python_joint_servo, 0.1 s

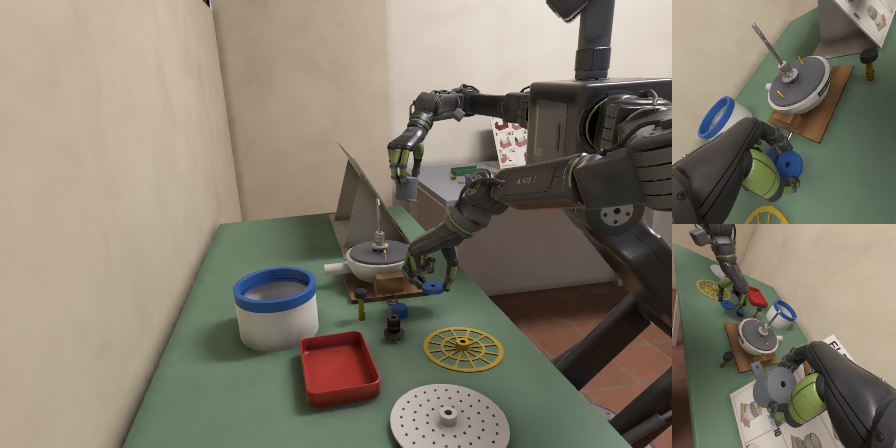R joints 96 69 -90 132 83 -47 17, 399 -140 191, 11 13 -98, 62 76 17, 48, tips 15 15 124, 25 78 126, 6 79 126, -10 42 56, -22 42 51. L joints 94 71 -114 133 46 -47 54, 392 212 58, 1 -1 -100, -90 43 -1, 35, tips 15 -17 125, 25 -67 126, 7 -68 125, -10 -40 61, -21 -40 55. Torso joints 398. Base. Camera 519 1033 457, 6 -95 -31, -100 -4 -7
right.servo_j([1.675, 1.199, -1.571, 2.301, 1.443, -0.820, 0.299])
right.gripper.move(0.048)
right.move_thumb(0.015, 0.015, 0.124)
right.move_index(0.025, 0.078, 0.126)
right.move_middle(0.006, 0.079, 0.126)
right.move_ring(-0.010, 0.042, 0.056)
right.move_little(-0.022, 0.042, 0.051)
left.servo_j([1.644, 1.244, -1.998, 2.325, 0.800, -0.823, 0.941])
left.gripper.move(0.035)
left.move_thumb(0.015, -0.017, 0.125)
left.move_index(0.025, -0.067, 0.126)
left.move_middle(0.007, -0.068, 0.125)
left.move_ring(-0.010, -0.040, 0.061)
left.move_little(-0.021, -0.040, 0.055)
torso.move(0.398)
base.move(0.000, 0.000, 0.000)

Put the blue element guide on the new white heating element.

right.gripper.move(0.034)
right.move_thumb(0.016, 0.038, 0.119)
right.move_index(0.023, 0.068, 0.125)
right.move_middle(0.006, 0.067, 0.123)
left.servo_j([1.731, 1.152, -1.920, 2.316, 0.957, -0.921, 0.942])
left.gripper.move(0.020)
left.move_thumb(0.017, -0.040, 0.120)
left.move_index(0.023, -0.054, 0.122)
left.move_middle(0.006, -0.058, 0.122)
left.move_ring(-0.010, -0.040, 0.058)
left.move_little(-0.021, -0.040, 0.053)
